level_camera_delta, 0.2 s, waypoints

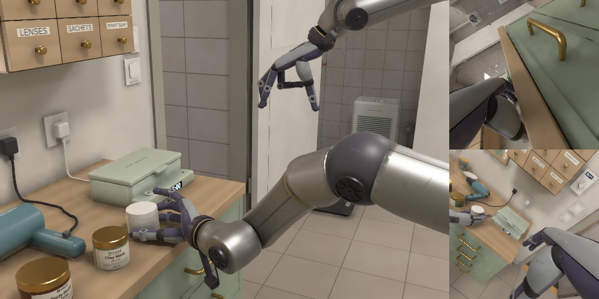R 148 230 1033, 0 100 0, -93 0 38, 106, tips 16 -12 136, 28 115 137, 5 116 138, -11 31 88. L -174 444 841, -97 15 21, -20 7 -98, 59, tips 18 -21 140, 26 -95 138, 6 -97 139, -20 -136 126. Camera 465, 0 31 95, 100 1 0

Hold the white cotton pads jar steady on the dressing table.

R450520500496518494492t500510502i500494501m500494500r500500500 L540490520500512500485t502469494i498516499m500518498r500499500
